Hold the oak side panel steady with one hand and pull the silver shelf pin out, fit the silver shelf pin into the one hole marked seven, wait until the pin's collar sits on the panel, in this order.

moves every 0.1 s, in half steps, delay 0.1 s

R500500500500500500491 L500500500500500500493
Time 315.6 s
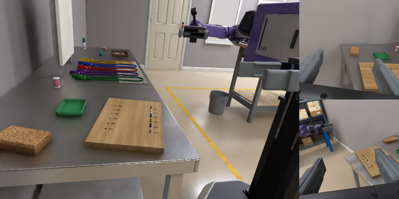C522 R543515471475507403403502525094e630512566 L541519333401508506507509599094e679513318

R492504490499502498500 L496504505501500497500
R480510477498506497490 L489508513500500491492
R461518455496514493500 L477518524500498484500
R444528437498520488491 L467524535501498477493
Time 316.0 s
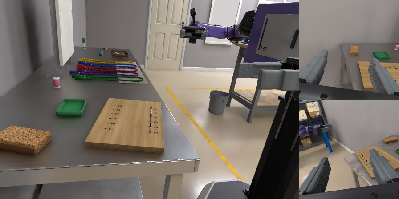C522 R542515469473506404404503527075e628512567 L540520334401511506507509599079e678513317

R431536422499528482500 L460532543501498472500
R423544412504532479490 L457536549500498468492
R431542422510532481500 L462534547501498469500
R446532441510524485500 L470526537501498477500
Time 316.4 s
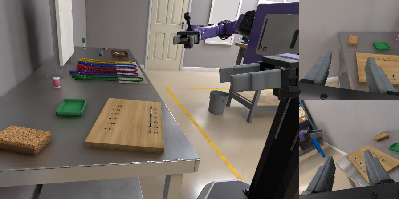C522 R530521456460510409410513541056e610508569 L533525341404527505507507599064e667507310

R463520459508518489500 L480516525500498484500
R474516469507514492500 L487512521500498488500
R477518471507512492500 L487510518500498488500
R475520472509512491491e446496482 L486512519500500488493e476492495
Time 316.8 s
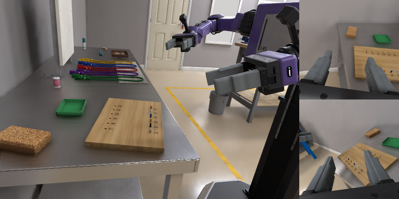C522 R523526448451517415416517552056e591501566 L530529346407537504507506600064e655503305

R465524462514514488500e429498471 L477518524500500484500e443482488
R454536446520520482487 L468528536500498475486
R444542433527522478500 L460536547500496468500
R437548428530524476490 L456540552501496465492
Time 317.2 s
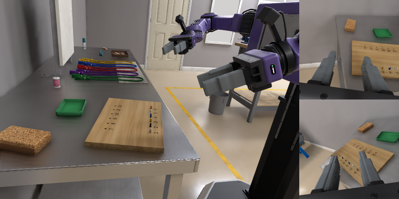C522 R517530441446527420422519560038e582501562 L526532351412547503507505600050e647501304

R438548429533522477500 L456542552503496464500
R442548434535520476491 L458540551501498465493
R446548436537518477500 L460542552501498465500
R447548438537516477491 L460542552501498465492
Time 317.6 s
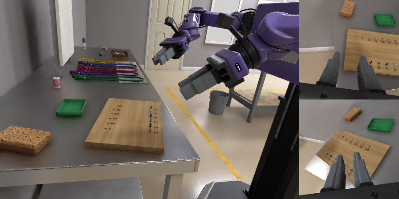C522 R506539430443549434432517572019e561496547 L518539360423564502506503600035e626495304

R448550440539514476500 L460544552501496465500
R449550441538512474490 L459544550501496465493
R451550445538508474500 L463548548501498465500
R455552447535506473500 L464548546501498465500
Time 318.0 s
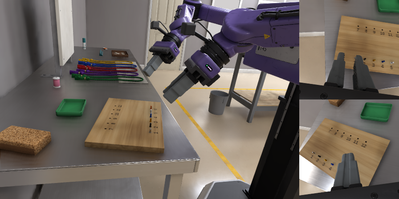C522 R497548419448571452440510580000e548488527 L511547368438579501504502600020e608489310

R459552452534504474500 L466550542502498467500
R466554459532502475500 L469550535501498469500
R474550469528500480500 L478548526502498474500
R484542479521500484500 L486538517500498479500
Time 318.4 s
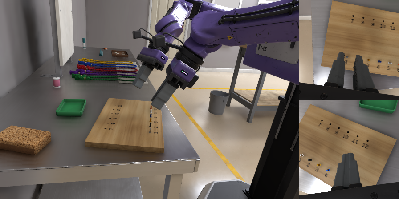C522 R490557411459586469443503582000e542486506 L505556375455589501503501600020e593488319

R491528489512500489500 L493526508501498486500
R496514497506500494500
hold
R500500500
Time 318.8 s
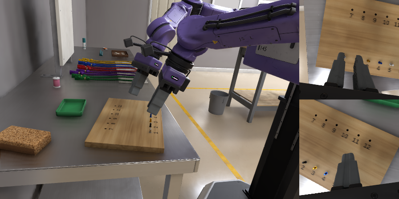C522 R489562409466591476443500582000e541488496 L504560377462593501502500600020e587490324

hold
hold
R497510495 L499508498
R493528483500498500500 L494518494
R490548478 L491530491
